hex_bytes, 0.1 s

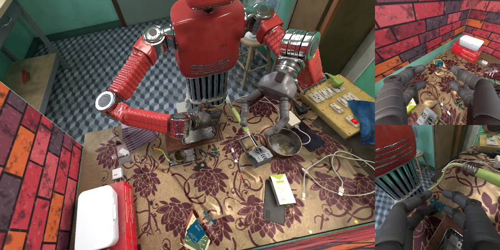R 39 698 506, 55 56 62, 75 0 -67, 20, tips 18 -18 147, 18 18 147, -18 20 148, -18 -20 147. L 135 454 271, -49 50 -71, -82 0 57, 50, tips 18 33 147, 18 -33 147, -18 -33 147, -18 33 147. Camera 744, -9 84 54, 99 11 0

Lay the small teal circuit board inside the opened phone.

7D780970C76480386AD8A8008008008008008008008008008008067F38008008008008008009A7800800800800800800800800800800800800
